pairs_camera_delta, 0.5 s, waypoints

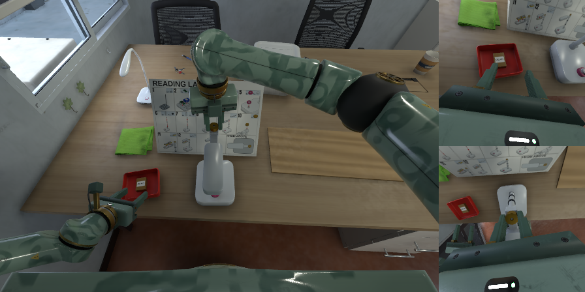R -15 -58 542, 0 59 81, 99 -11 8, 24. L -271 153 608, 15 -23 96, 98 15 -12, 58. Base. Head 0 54. Camera 682, 0 -59 -81

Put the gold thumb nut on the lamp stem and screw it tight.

R: position x=+0 y=+0 z=+0 rotation rx=+0.0 ry=+38.2 rz=+52.3 grip=-24 | L: position x=+0 y=+0 z=+0 | base forward=+0 left=+0 turn_left=+0.0 | head pan=+0.1 tilt=-0.1
